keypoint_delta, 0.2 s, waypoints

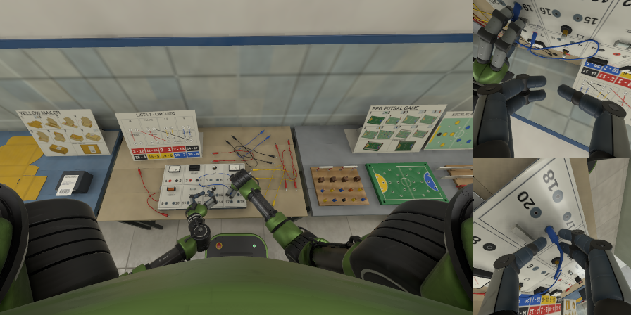R -30 938 291, -35 92 -19, -37 -32 -87, 17, tips 0 -17 145, 12 18 146, -12 15 145. L -141 849 264, 27 40 88, -95 24 18, 15, tips 0 16 129, 12 -16 130, -12 -15 130. Base. Head 0 62. Camera 1004, 0 88 47, 100 0 0

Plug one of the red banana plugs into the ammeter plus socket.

R500477499501502505498499497t500500500i500499500m500502501 L500500500505499499496501501t500500500i500501500m500500500 B500500500
